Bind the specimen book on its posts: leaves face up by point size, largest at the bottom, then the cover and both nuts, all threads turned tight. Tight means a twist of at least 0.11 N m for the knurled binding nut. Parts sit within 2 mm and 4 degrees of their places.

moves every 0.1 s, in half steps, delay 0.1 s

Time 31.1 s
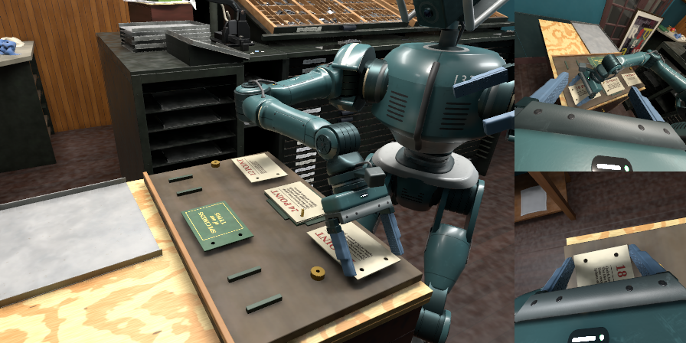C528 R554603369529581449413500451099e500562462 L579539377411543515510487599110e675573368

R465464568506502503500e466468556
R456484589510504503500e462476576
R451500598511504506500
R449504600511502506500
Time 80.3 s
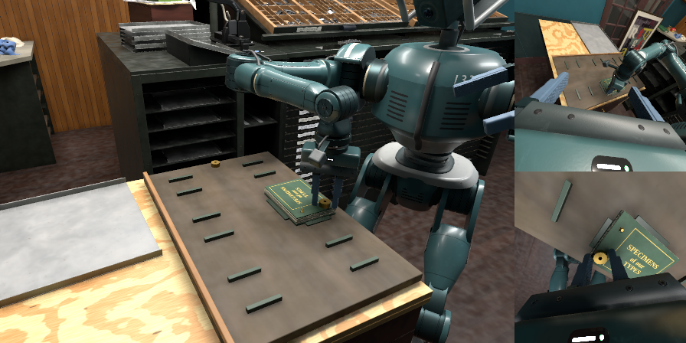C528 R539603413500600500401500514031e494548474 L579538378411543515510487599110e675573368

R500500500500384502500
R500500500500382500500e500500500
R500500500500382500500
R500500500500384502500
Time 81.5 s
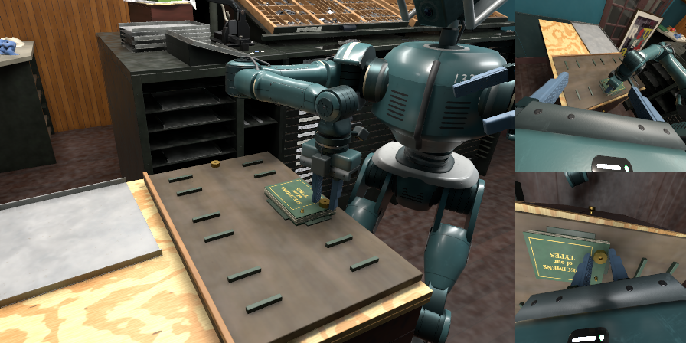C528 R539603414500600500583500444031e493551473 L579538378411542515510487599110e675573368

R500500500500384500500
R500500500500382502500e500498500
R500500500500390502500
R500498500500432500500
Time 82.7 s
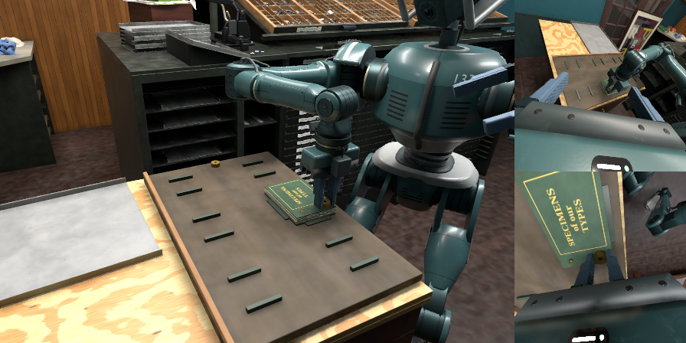C528 R539603414500600500588500547022e493552473 L579538378411543515510487599110e675573368

R500500500500548500500
R500500500500590500500
R500500500500608498500
R500500500498612498500e499490504
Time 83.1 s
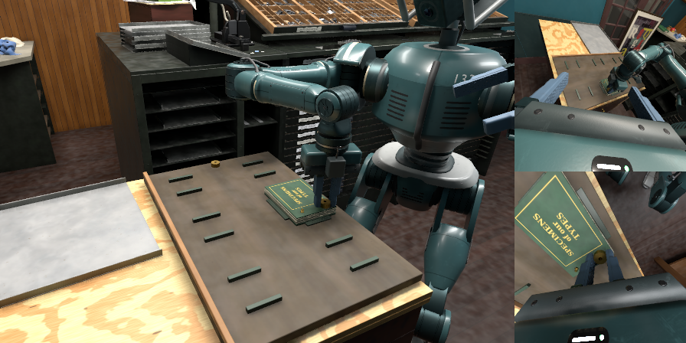C528 R539603414500600500600500502022e493552473 L579538378411542515510487599110e675573368

R500500500498612500500
R500500500500612498500
R500500500500612498504
R500500500500612498500
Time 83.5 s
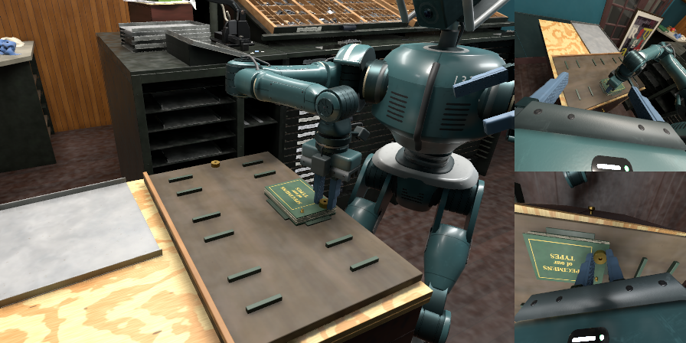C528 R539603414500600500567500426022e493551473 L579538378411543515510487599110e675573368

R500500500500612500500
R500500500500612500500e500494500
R500500500498614500500
R498500500498612500500
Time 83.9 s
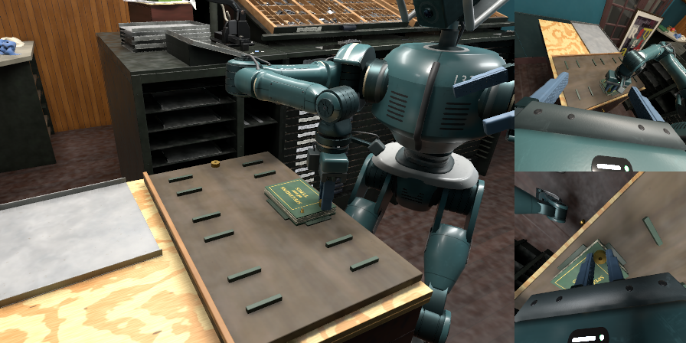C528 R539603413500600500488500401022e494550473 L579538378411542515510487599110e675573368

R498500500500612498500e500492502
R500500500500614498500
R500500500500614500500
R500500500500612500500
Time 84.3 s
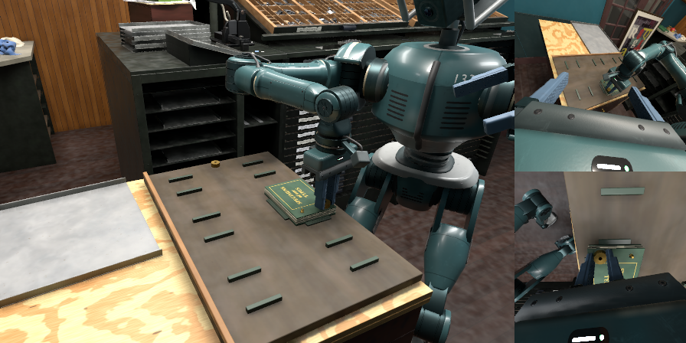C528 R539603413500600500417500445022e493549473 L579538378411542515510487599110e675573368

R500500502500612500500e500492502
R500500502500612500500
R500500500500614498500
R500500498498614498504
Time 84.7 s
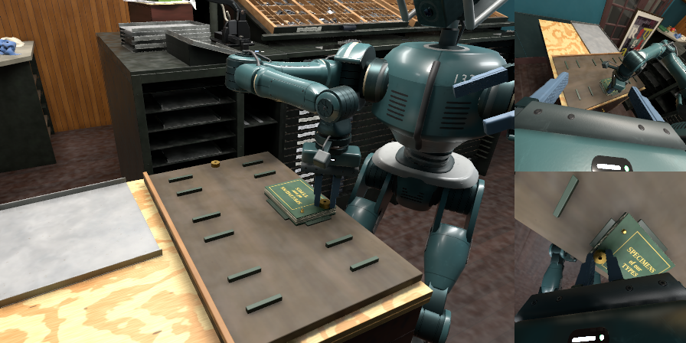C528 R539604414500600500404500526021e494548473 L579538378411542515510487599110e675573368

R500500500500614500500e502486500
R500500500500610500500
R498500500500596500490
R500500500500580498500
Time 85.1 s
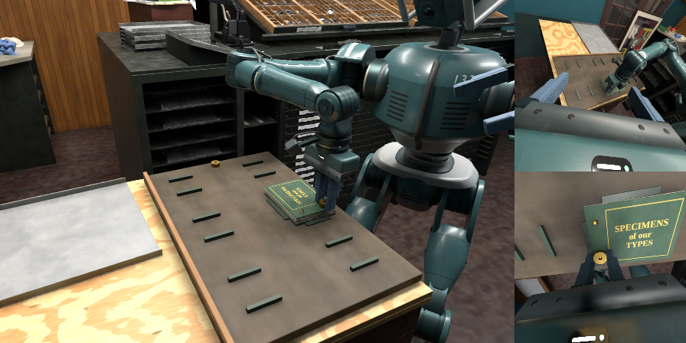C528 R539604413500600500454500589022e494546474 L579539377411542515510487599110e675573368

R500500500500570498494
R502500500500568500500
R500500500500570500492
R500502500500566500500
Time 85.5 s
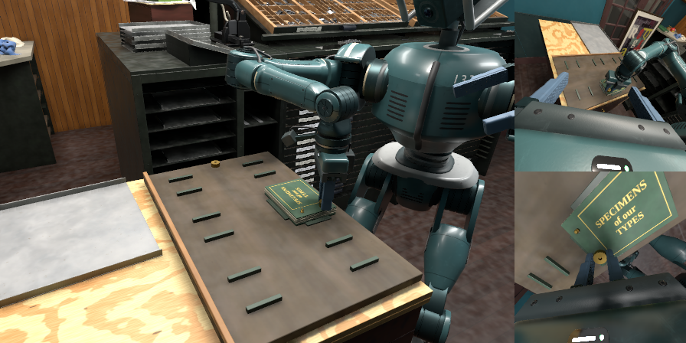C528 R539604413500600500506500600023e494546474 L579538378411542515510487599110e675573368

R500502500500540500500
R500500500500514500500
R500500500500502500504
hold
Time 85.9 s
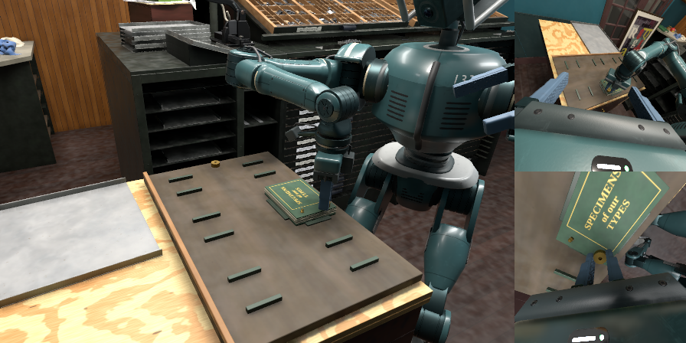C528 R539604413500600500531500595021e494545473 L579538378411543515510487599110e675573368

hold
hold
hold
R500500500500500500519
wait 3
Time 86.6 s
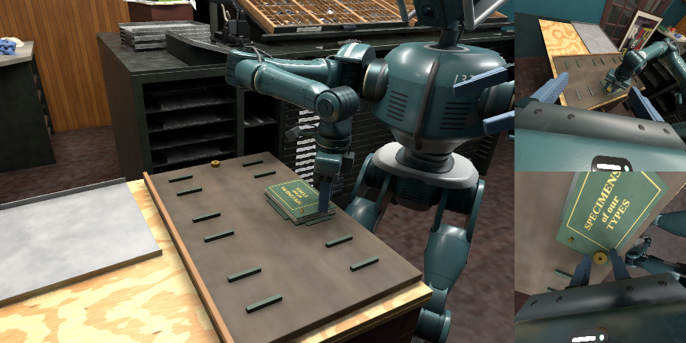C528 R539604413500600500531500595039e494545473 L579538378411543515510487599110e675573368

R500490502
R500470502
R484458514500492500500
R459462535500480500500e483482552
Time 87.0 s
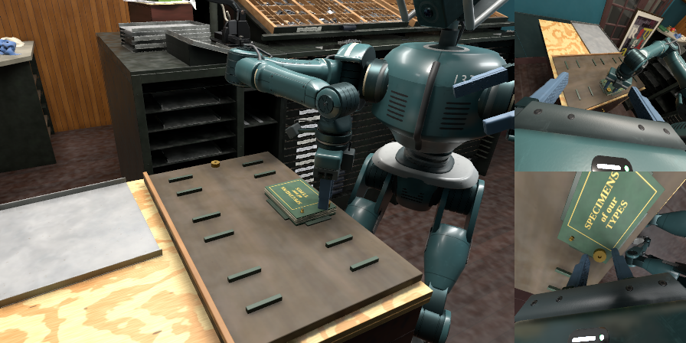C528 R539601414500600500531500595040e494544474 L579538378411543515510487599110e675573368

R436474554500464500500
R425486565500448500500
R420492568500436500500
R418496572502428502500
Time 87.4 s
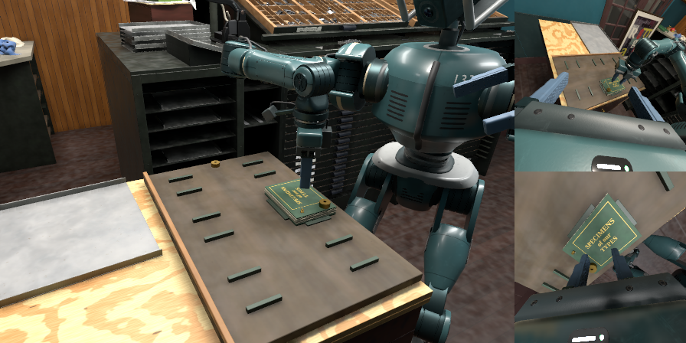C528 R527594424500600500505500600040e489543490 L579538378411542515510487599110e675573368

R420496570502422502500
R420498570500416500500
R420500570500416500500
R418504572502416502500
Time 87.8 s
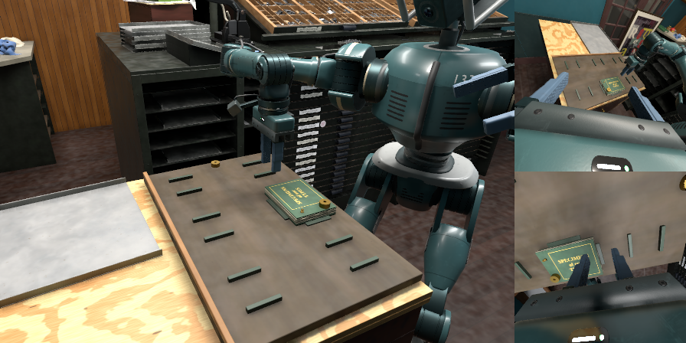C528 R509593440500600500449500586040e487548512 L579538377411542515510487599110e675573368

R418508570502418502500
R420512568500422502500
R422516568500430502500
R427518565502440502500
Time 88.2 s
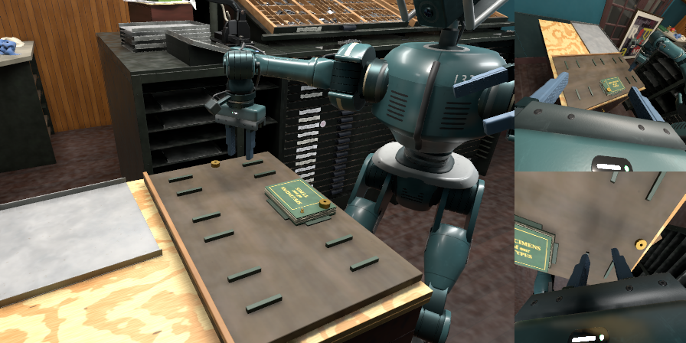C528 R491595455500600500409501541040e491553530 L579538378411542515510487599110e675573368

R441516553502456502500
R461512535502474500500
R477508519500486500500
R487504510500492500500
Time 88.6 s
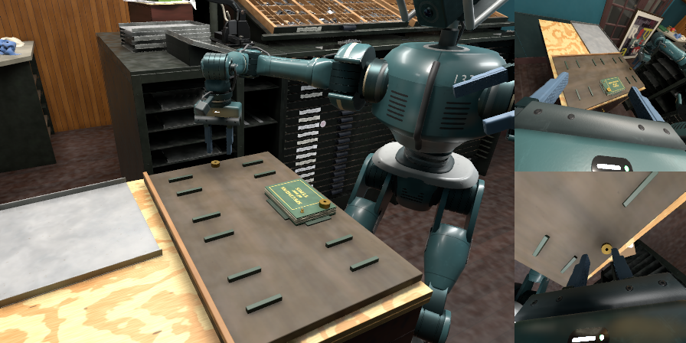C528 R478598467500600500400500508040e495555539 L579538378411542515510487599110e675573368

R493502505
hold
hold
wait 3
R498518500500500502500
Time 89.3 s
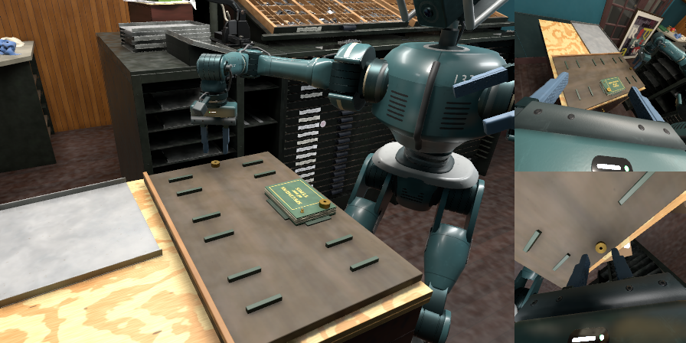C528 R476599468500600500400500505040e495555540 L579538378411543515510487599110e675573368

R496536497
R498540500
R498532498
R500520500
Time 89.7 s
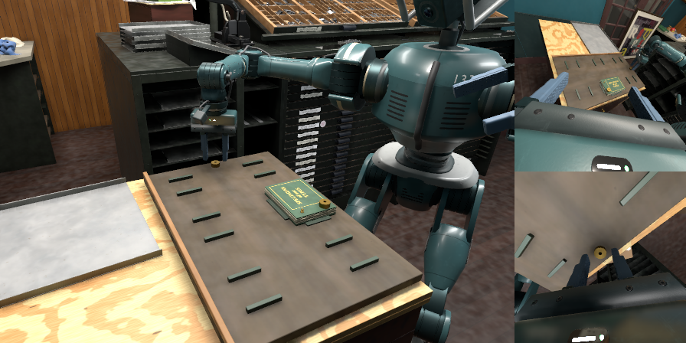C528 R476605468500600500400500505040e495556541 L579538378411543515510487599110e675573368

R500512500
hold
hold
hold
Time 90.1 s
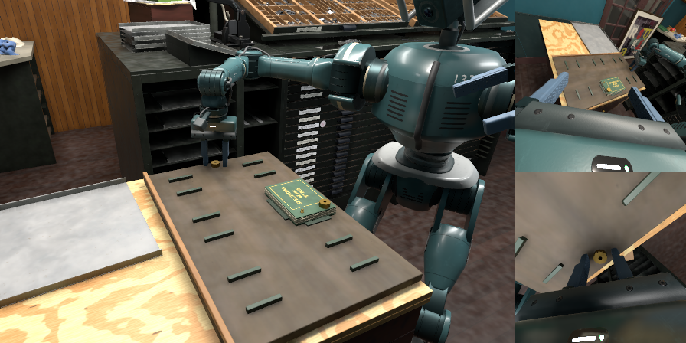C528 R476608468500600500400500505040e495556541 L579538378411543515510487599110e675573368

R500500500500500500477
hold
hold
hold
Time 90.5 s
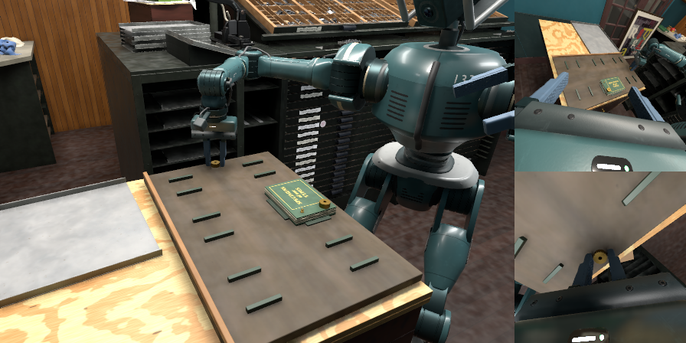C528 R476608468500600500400500505023e495556541 L579538378411543515510487599110e675573368

R500500500500500500493
hold
R500488500500498500500
R500470500500492500500
R505454493500478500500
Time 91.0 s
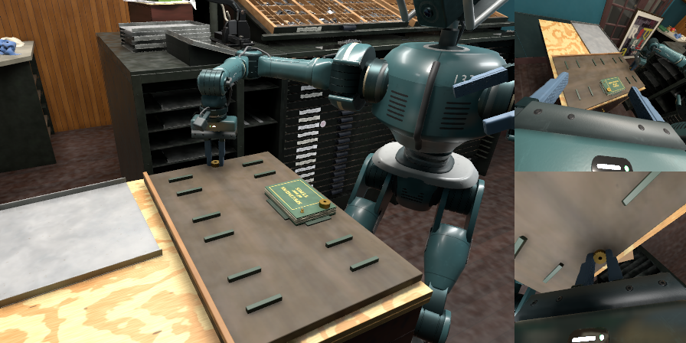C528 R476607468500600500400500504021e495556541 L579538378411543515510487599110e675573368

R515444482502456500500
R527454467502436500500
R539478453500424500500e485486464 Le498500500
R546494443500416500500
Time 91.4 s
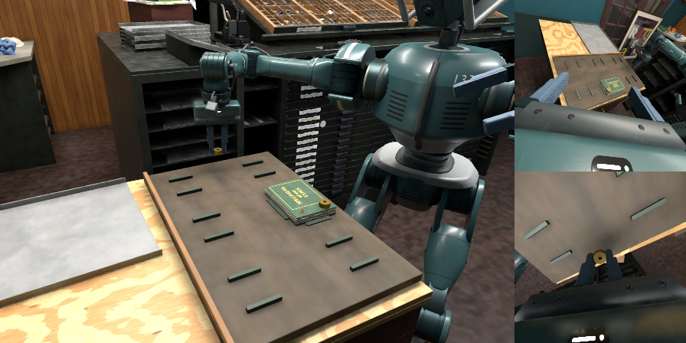C528 R479597464499600500404499473021e493555537 L579538378411542515510487599110e675573368

R546498440500410500500
R546502442502404500500
R548502442500400500500
R548500440500400500500e487488442
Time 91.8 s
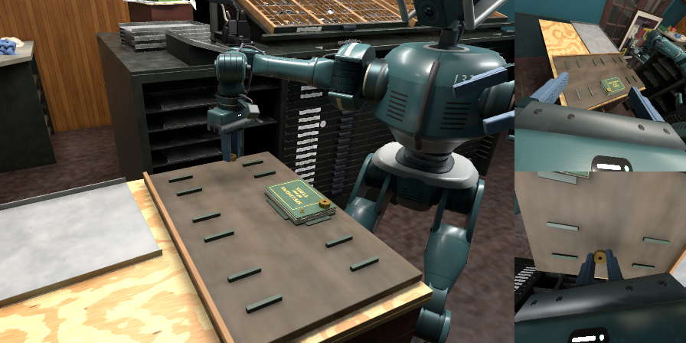C528 R489596451499600500443500418021e490552526 L579538378411543515510487599110e675573368

R546500440500400500500e490484438
R546500442500404500500
R548500442500408500500
R548500442500416500500
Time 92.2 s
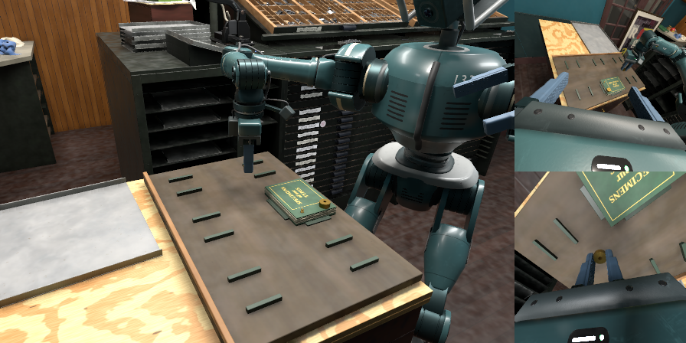C528 R499596438500600500515500401021e487549512 L579539377411543515510487599110e675573368

R546502442500426500500
R546502442500434500500
R546504442500440500500
R546506442500436502500
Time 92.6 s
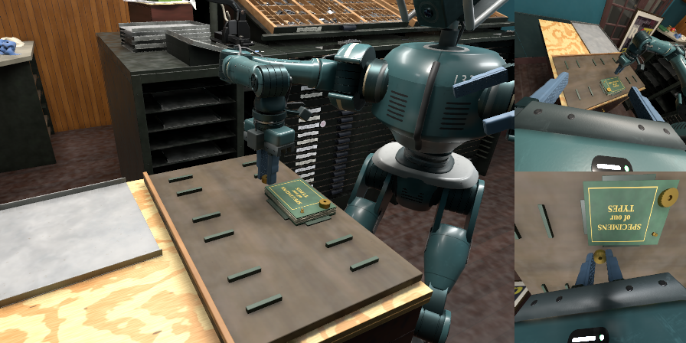C528 R510597425500600500568500426021e487549497 L579538378411543515510487599110e675573368

R546506442500422502500e515492433
R546508442500412500500
R546510442500408500500
R539510451500422500500
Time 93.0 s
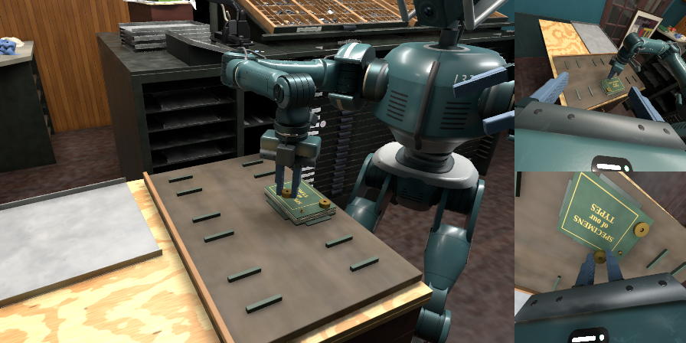C528 R520598412500600500597501475021e491548481 L579538378411543515510487599110e675573368

R527506465500450500500
R517504478498472500500
R510502487498486500500
R505500495500494500500
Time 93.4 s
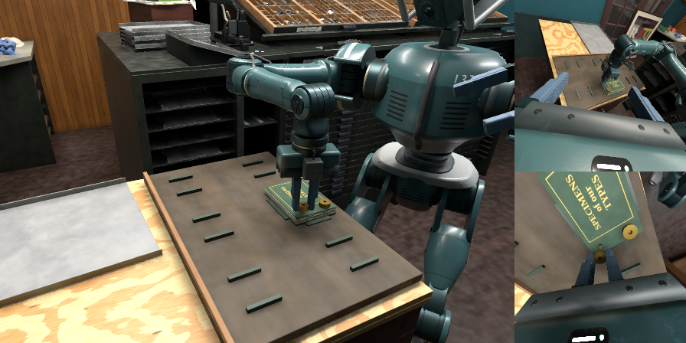C528 R527600404500600500598500518021e494549472 L579538378411543515510487599110e675573368

R502500498
hold
hold
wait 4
R499500510
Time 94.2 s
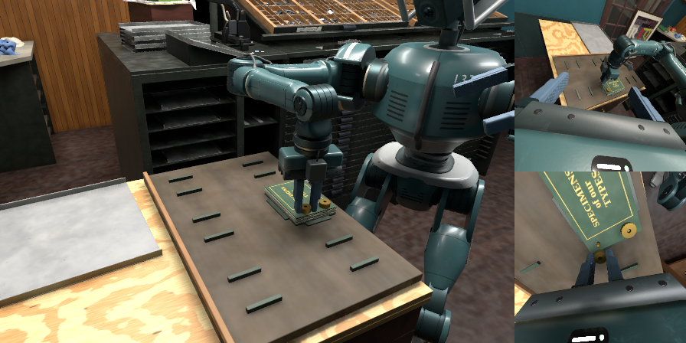C528 R528600403500600500598500521021e495549471 L579538378411543515510487599110e675573368

R495502520
R495504520
R496506514
R499508506
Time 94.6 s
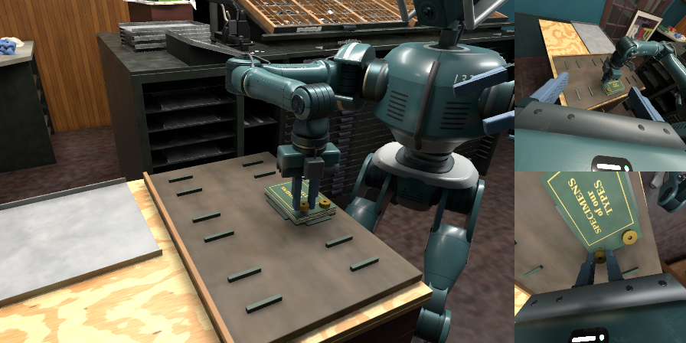C528 R527601406500600500598500520021e493550474 L579538378411543515510487599110e675573368

R500508502
R500508500
R500508500500508500500
R500504500500546500500
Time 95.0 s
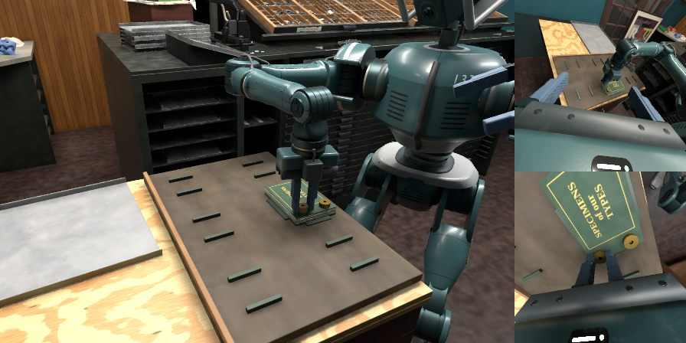C528 R527602407500600500598500520021e493551474 L579538378411543515510487599110e675573368

R500504500500586500500
R500504500500604500500e500492502
R500502500500608500500
R500502500498608500500
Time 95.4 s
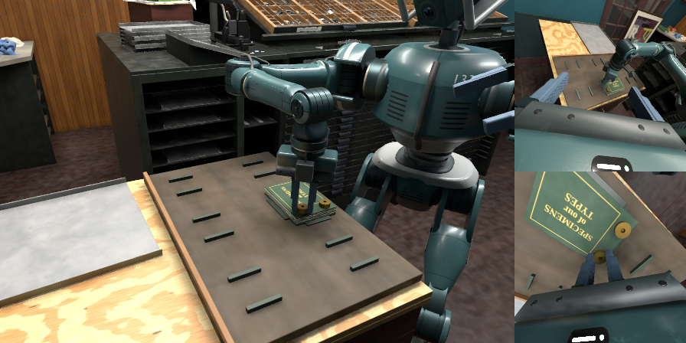C528 R527603407500600500594500467021e493550474 L579538378411542515510487599110e675573368

R500502500498608500500
R500502500498608498500
R500502500498608498500e500494502
R500502500498608498500
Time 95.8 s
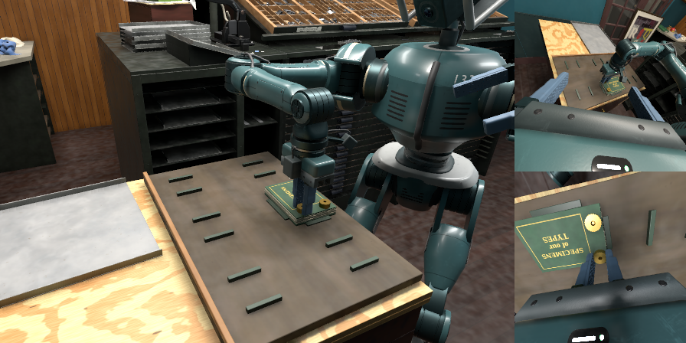C528 R527603407499600500540500408021e493550474 L579538378411543515510487599110e675573368

R500502500498608500500
R500502498498608500500
R500502498498608498500
R500502498498606498500e499490504
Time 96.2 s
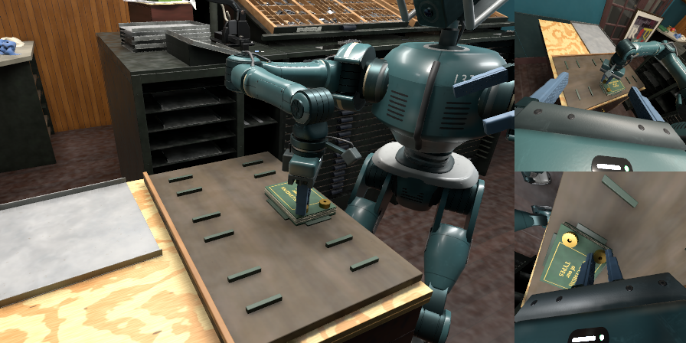C528 R527603407499600500460500408021e493549474 L579538378411542515510487599110e675573368

R500502498498606500500
R500502498498608500500
R500502498498608500500
R500502498498608500500
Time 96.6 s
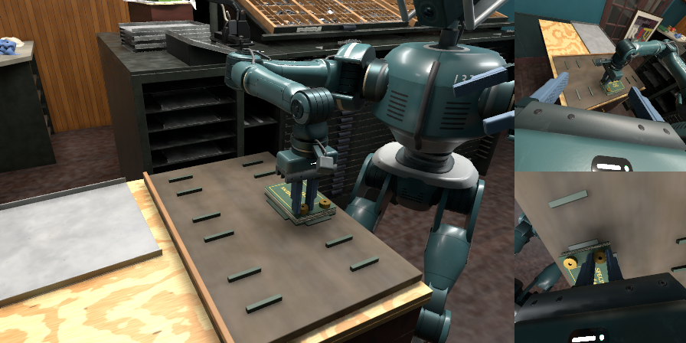C528 R527603407500600500406500466021e493547474 L579538378411543515510487599110e675573368

R500502498498606498500
R500502498498608498500e499490504
R500502498498608500500
R500502498500608500500
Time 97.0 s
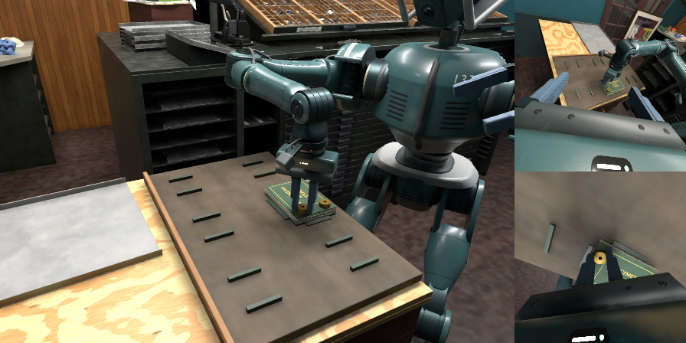C528 R527603407500600500411500546021e493546475 L579538378411542515510487599110e675573368

R500502498498608498500
R500502500498606500500
R500502500498606500500
R500502500498606498500e502490500
